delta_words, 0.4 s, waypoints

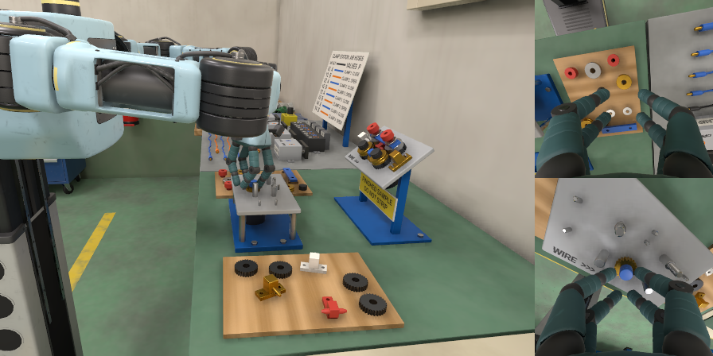R -37 280 751, -10 99 -9, 69 0 -72, 23, tips 18 -17 130, 19 22 130, -19 12 131, -19 -10 131. L -71 255 1075, 0 100 0, 1 0 100, 36, tips 19 26 131, 19 -26 131, -19 -26 131, -19 26 131. Base. Camera 392, 1 34 94, 100 -3 0

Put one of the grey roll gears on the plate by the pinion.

R near 1 ccw 1 open 6t500495500i500500500m500509500r500488500 L right 0 tipaway 0 close 1t500499500i500501499m500501499r500499499 B500500500
